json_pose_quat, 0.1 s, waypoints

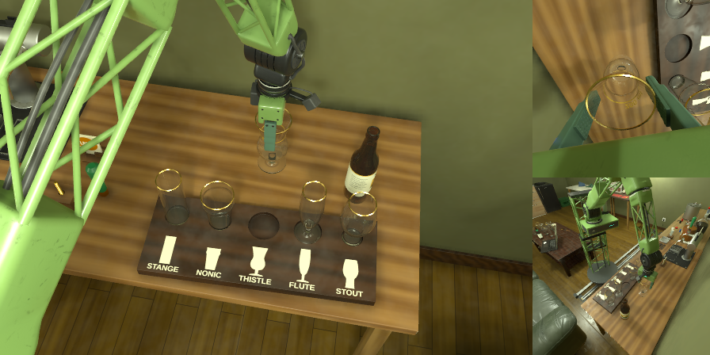R 889 -11 166, 0 0 -100, -94 -34 0, 77. Camera 246 -319 1049, 50 25 -83, 46 -89 1
{"arm": {"position": [0.889, -0.011, 0.166], "rotation": [0.000, -0.818, 0.575, 0.000], "gripper": 0.077}}

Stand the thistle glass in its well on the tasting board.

{"arm": {"position": [0.863, -0.021, 0.166], "rotation": [0.000, -0.818, 0.575, 0.002], "gripper": 0.067}}
